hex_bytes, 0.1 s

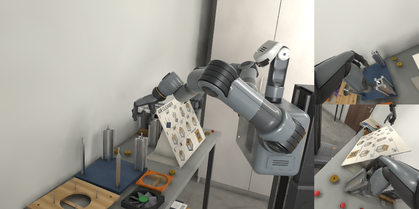R 277 562 1747, 0 100 0, -55 0 -83, 32, tips 16 13 124, 26 79 125, 6 44 75, -13 40 66. L -39 443 1212, -7 100 5, 98 8 -18, 31, tips 17 -13 124, 26 -79 125, 6 -43 74, -13 -40 67. Base. Camera 697, 2 29 96, 100 -6 0

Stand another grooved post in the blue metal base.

800800800800800800BCF8008008007F27F7800800800800800800800800800800800800800ACB800800800800800800800800800800800800800800800
